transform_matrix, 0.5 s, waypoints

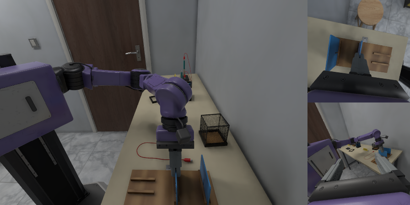R 352 -173 301, 2 100 -7, 100 -3 -4, 94. L 596 233 84, 19 -28 -94, -82 -57 1, 2. Base. Camera 749 7 444, -60 65 -47, 76 64 -9
right matrix: 0.046 0.999 0.025 0.352 0.069 -0.028 0.997 -0.173 0.997 -0.044 -0.070 0.301; gripper: 0.094
left matrix: 0.540 -0.820 0.191 0.596 -0.769 -0.573 -0.284 0.233 0.342 0.006 -0.940 0.084; gripper: 0.002
base: 0.000 0.000 0.000

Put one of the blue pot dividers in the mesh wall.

right matrix: 0.043 0.999 0.025 0.352 0.069 -0.028 0.997 -0.172 0.997 -0.042 -0.070 0.301
left matrix: 0.539 -0.819 0.196 0.596 -0.771 -0.573 -0.279 0.243 0.341 -0.001 -0.940 0.135; gripper: 0.003
